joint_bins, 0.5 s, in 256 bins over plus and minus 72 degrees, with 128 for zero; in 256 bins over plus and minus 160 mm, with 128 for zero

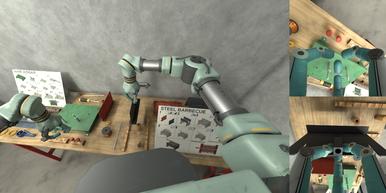R joints 91 11 -95 81 -121 104 80, 536 -9 1056, 0 -1 -100, -73 68 0, 8, tips 0 -15 145, 13 9 145, -4 4 145. L joints 51 67 -56 110 -141 113 140, 420 394 987, -1 0 -100, -74 67 0, 17, tips 0 17 133, 14 -9 133, -15 -8 133. Torso joints 485. Base. Camera 108 -11 1522, 68 -12 -72, -16 -99 0

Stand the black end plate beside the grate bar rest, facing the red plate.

115 126 125 106 127 116 120 68 127 128 128 128 128 128 128 129 128 128 128 128 129 128 128 128 31 128 128 128 128 128 128 128 128 128 128 128 128 128
